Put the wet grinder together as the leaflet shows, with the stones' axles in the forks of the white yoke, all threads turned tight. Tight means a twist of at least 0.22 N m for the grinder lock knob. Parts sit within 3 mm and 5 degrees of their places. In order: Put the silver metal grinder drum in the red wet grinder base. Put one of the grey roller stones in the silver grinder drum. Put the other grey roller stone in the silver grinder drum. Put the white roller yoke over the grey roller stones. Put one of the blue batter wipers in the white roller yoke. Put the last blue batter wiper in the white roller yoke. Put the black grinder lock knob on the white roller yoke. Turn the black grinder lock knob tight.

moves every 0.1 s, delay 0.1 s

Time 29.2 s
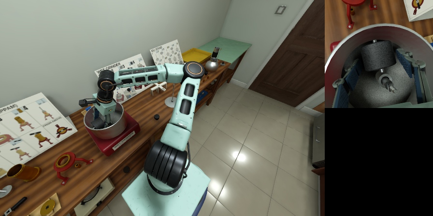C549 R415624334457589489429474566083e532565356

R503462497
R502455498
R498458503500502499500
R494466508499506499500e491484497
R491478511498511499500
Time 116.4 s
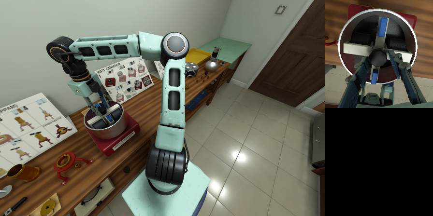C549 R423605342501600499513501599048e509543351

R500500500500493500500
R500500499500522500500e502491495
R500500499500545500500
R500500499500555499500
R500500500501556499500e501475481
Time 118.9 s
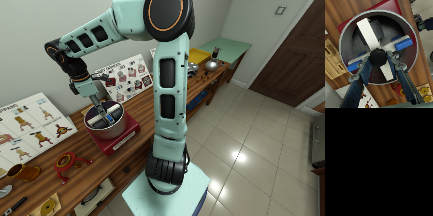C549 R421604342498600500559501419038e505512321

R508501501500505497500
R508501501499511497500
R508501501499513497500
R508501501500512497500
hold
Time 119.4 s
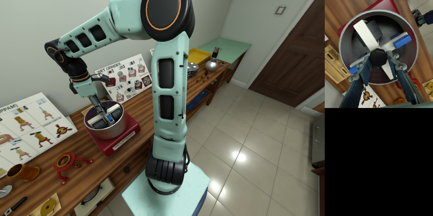C549 R421604342498600500546500411038e504510318

R509501500499502497500
hold
hold
R509501500499505497500
R509501500499510497500e498499499
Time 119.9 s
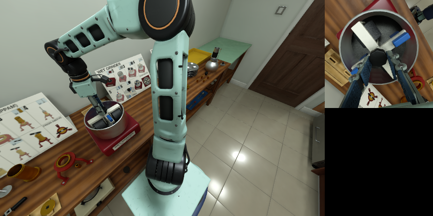C549 R421604342498600500539500408038e504510317

R509501500500512497500e497499498
R509501500499512497500
R509501500499507497500
hold
hold
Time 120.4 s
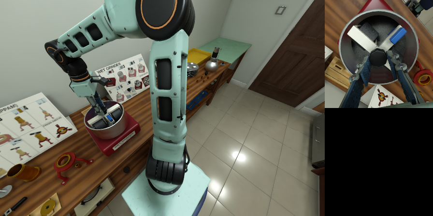C549 R421604342498600500525500403038e503509316

R509501499499505497500
R509501499499510497500
R509501499499512497500
R509501499499511497500
R509501499499507497500
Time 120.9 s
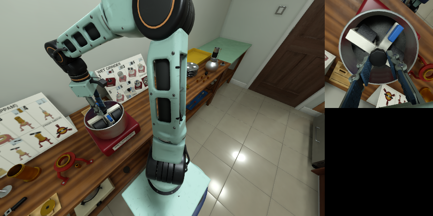C549 R421604342498600500509500400038e502508314

hold
hold
R509501499499504497500
R509501499499510497500
R509501499499512497500
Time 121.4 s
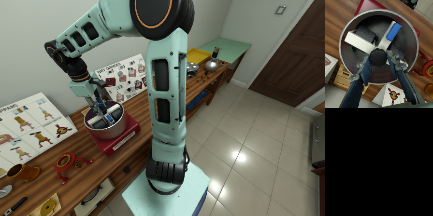C549 R421604343498600500499500400038e501508313

R509501498499511497500
R509501498499507497500
hold
hold
R502499500500500500500
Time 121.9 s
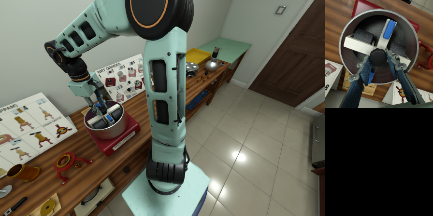C549 R421604343498600500488500401038e500507311

hold
hold
hold
R501500500500500500500
hold
hold
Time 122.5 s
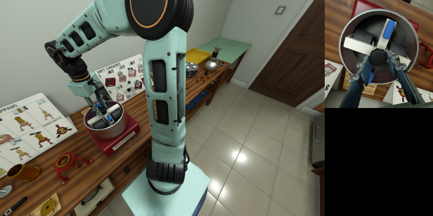C549 R421605343497600500487500401038e500507311

hold
R500500500500500500500
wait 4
R504500499499498498510
R508500498499493496500
R508500498499475497500
R503500499499456500500e510509519
R500501500499446500500
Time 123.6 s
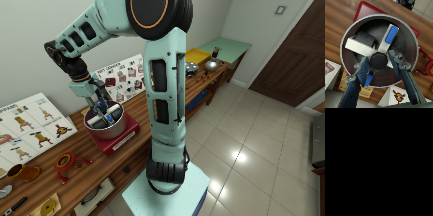C549 R423604342501600499512499401048e502509315

R500500500499444500500
R500500500499443500500e511517528
R500500500499444501500
R500500499499444501500e510522529
R500500499500445500500
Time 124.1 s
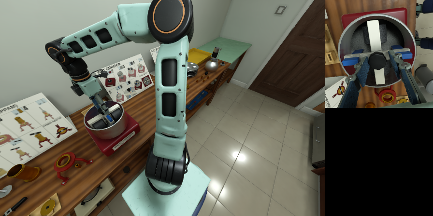C549 R423605342501600499592499461048e507518330

R500500499499444500500
R501500499499444500500e505526527
R500500500499445500500
R500501500499444500500
R499500500500444501500e500527523
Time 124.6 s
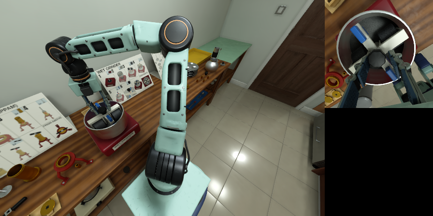C549 R423604342501600499580500560048e509531343

R500500500500444501500
R500500501499445500500
R500501500499444500500e496527517
R500500500499445500500
R500500500500444500500
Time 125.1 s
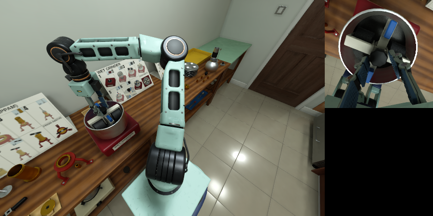C549 R423605342501600499488501599048e509546353

R500500500500444500500e496516509
R500501500499448500479e498510505
R500500500500468500500
R500500500500493500500
R501500498500522500500
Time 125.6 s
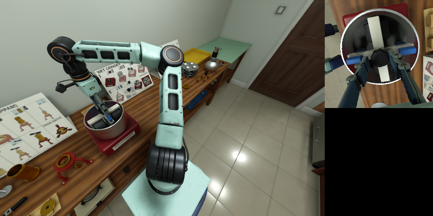C549 R422605343501600500421501561040e508550355

R502499497500545499500
R502499497500555499500e504475486
R502499497500557499500
R501500498500558499500
R501500498500557499500e502474482
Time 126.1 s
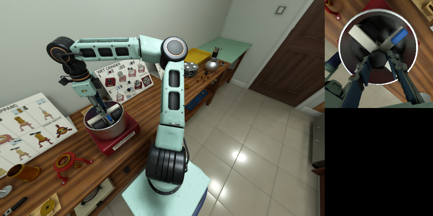C549 R422605342501600499492501600038e510538348

R501500499500557499500
R501500499501558499500
R502500500501558499500e498474476
R502500500501557499500
R502500501501557498500
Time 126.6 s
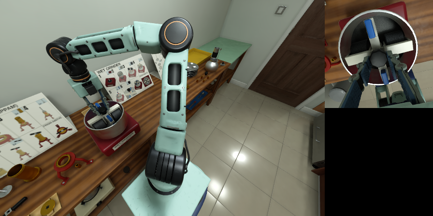C549 R422605342500600499583501556038e509524337

R503500501501557498500
R503500501501557498500e491477472
R504500501501557497500
R505500501501558497500
R505500501501558497500e491488481
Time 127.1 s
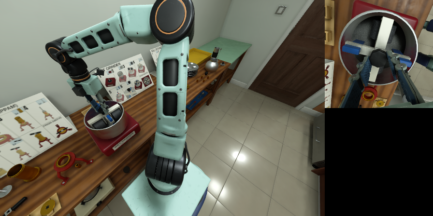C549 R422605342499600499590501457038e505512322

R506500501500557497500e492492486
R507500501500557497500e490489481
R507500500500558497500e488488478
R507500500499554497500
R508500499499534497500
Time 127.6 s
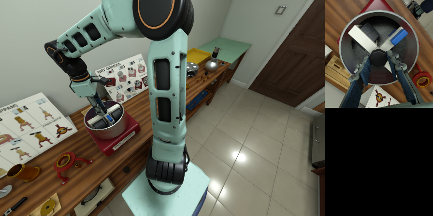C549 R421605342499600500509500400038e500507312

R508500498499514498500
hold
hold
R508500498499506497500
R508500498499511497500
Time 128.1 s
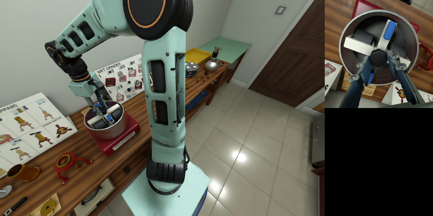C549 R421605342499600500488500401038e500507310

R508500498499514497500e494497492
R508500498499513498500e490495485
R508500497499508498500e492496487
hold
hold
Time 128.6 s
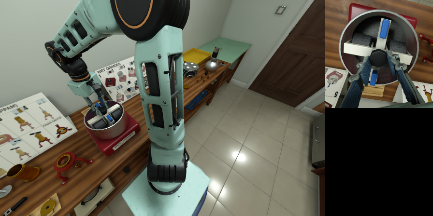C549 R421605343499600500471500404038e497505305

R501499499500500500500
hold
hold
hold
R500500500500500500500
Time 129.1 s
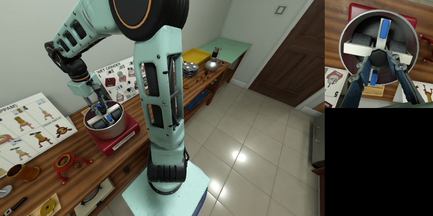C549 R421605343498600500471500404038e496505305

hold
hold
hold
R501500499500500500510
R504500498500501499500
R506499498499497498500
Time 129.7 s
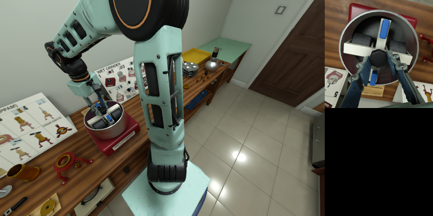C549 R421605342499600500471500404047e496505305

R505500499499477498500
R502500500499456499500
R501500500499446500500e512509523
R500500500499444500500e521518541
R500500501499445501500e521521542
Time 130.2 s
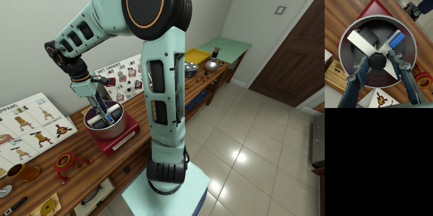C549 R423605342501600499545499411048e501509316

R499500500499445501500
R499500499500444501500e511519529
R500500499500445500500
R501500500499445500500
R500500500499444500500e507525529
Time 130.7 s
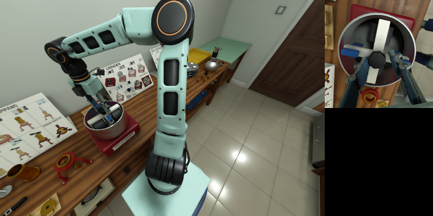C549 R423605342501600500600499493048e508520331

R500500500499444500500
R500501500499444500500
R500501500499444500500
R500500500499444501500
R500500500499444501500
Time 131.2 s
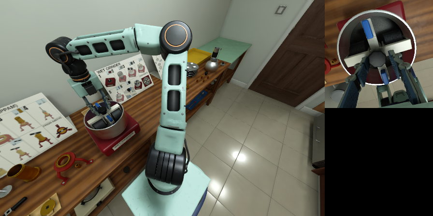C549 R423605342501600499556500583048e510533345

R500500499500444500500
R500500500500445500500
R500500500499444500500
R500500500499444500500
R500500500500448500479e494525514
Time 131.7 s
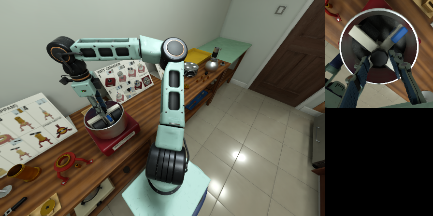C549 R423604342501600499456501590048e508546353

R500500500500469500500
R500501500500493500500
R500500500500522500500
R500500500500544500500
R501500500500554499500e504475486
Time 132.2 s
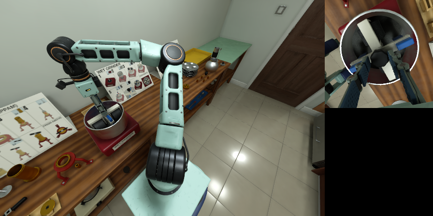C549 R422605342501600499460501592039e509545353

R502500498501557499500
R502500498501558499500e503474482
R502500499501557499500
R502500499501556499500
R502500500501556499500
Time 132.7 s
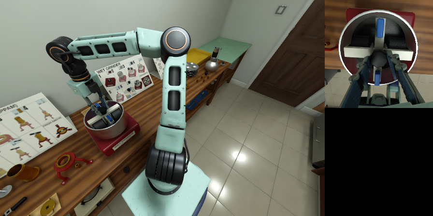C549 R422605342500600499559501581038e510532343

R502500500501557498500e497474476
R503500500501558498500
R503500500501559498500
R500500500500486500500
hold
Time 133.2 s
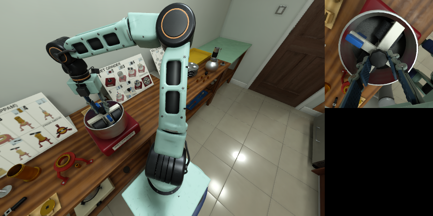C549 R422605342499600499596501527038e510523335

hold
hold
hold
R500498500500503500500
R500498500500507499500e499499499
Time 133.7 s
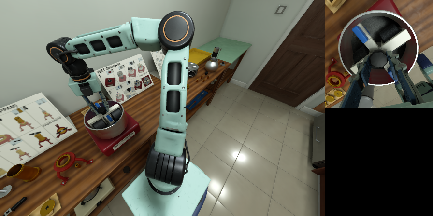C549 R422605342499600498591501542038e510525337

R500498500500510499500
R500498500500511500500
hold
hold
R500498501501503500500
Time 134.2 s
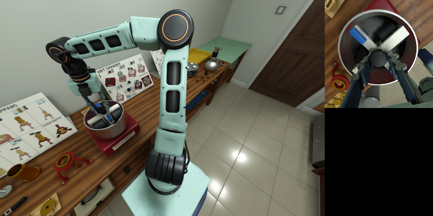C549 R422605342500600498595501532037e509524336

hold
hold
R500498501500502500520
hold
hold
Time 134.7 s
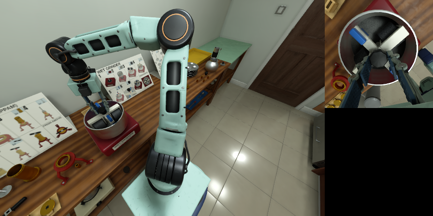C549 R422604342500600499595501531049e509524336

hold
R501499500
R501490500
R500478500
R500466499
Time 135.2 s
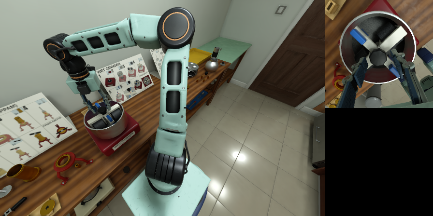C549 R422599342500600499595501530058e509522334

R501459499
R501463499500495500500
R501473499500490500500
R501483500501486500500
R501488500501484500500e501506507
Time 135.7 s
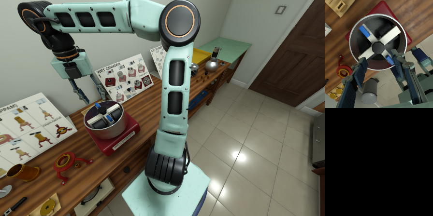C549 R422583341499600499591501542058e510520331

R501491499501483500500
R501493499500483500500
R501494499500485500500
R501496499500488500500
R500498499500493500500
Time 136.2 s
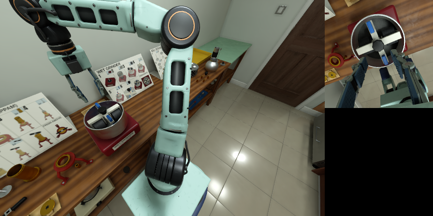C549 R423579341499600500575501566058e510523335

R500499500
hold
hold
hold
hold
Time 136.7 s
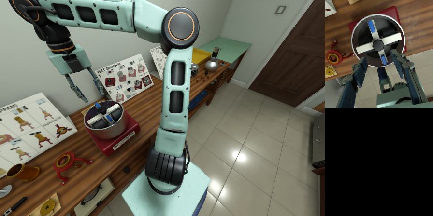C549 R423579341499600500574501567058e510523335

hold
hold
hold
hold
hold
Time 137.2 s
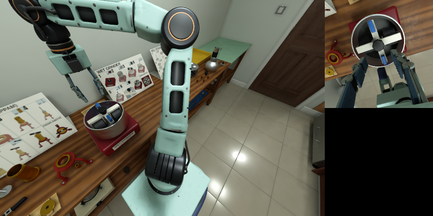C549 R423579341499600500574501567058e510523335

done
